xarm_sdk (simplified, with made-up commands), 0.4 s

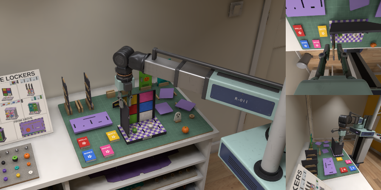R 560 427 190, 0 0 -100, 0 -100 0, 22. Base. Camera -615 860 1095, 75 -33 -57, -39 -92 1
arm.set_servo_cartesian([559.9, 426.7, 189.5, 179.9, 0.3, -0.2])
arm.set_gripper_position(195)
base.move(0.0, 0.0, 0.0)

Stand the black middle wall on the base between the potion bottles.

arm.set_servo_cartesian([560.5, 427.8, 230.8, 179.9, 0.3, -0.2])
base.move(0.0, -0.1, 0.0)
